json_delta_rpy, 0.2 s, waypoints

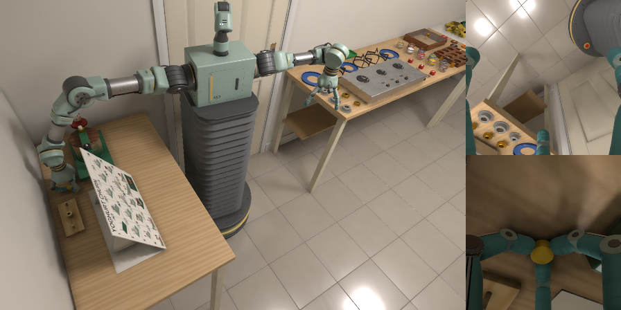R 134 -743 2, 0 0 -100, -12 99 0, 19, tips 0 -19 132, 14 8 132, -15 8 131. L 241 440 286, 1 0 -100, 0 -100 0, 142, tips 0 82 147, 71 -41 147, -71 -41 147. Base. Camera 1100 -465 1113, -60 32 -73, 40 91 7

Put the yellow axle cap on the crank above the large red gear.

{"right": {"position": {"x": 0.0, "y": -0.6, "z": 40.3}, "rotation": {"roll": 0.0, "pitch": 0.1, "yaw": -9.0}, "grip": 0.03, "thumb": {"thumb_x": 0.0, "thumb_y": 4.8, "thumb_z": -3.0}, "index": {"index_x": -7.2, "index_y": -4.1, "index_z": -4.9}, "middle": {"middle_x": 7.8, "middle_y": -4.3, "middle_z": -4.9}}, "left": {"position": {"x": 0.0, "y": -0.3, "z": 0.1}}, "base": {"forward": 0.0, "left": -0.1, "turn_left": 0.0}}
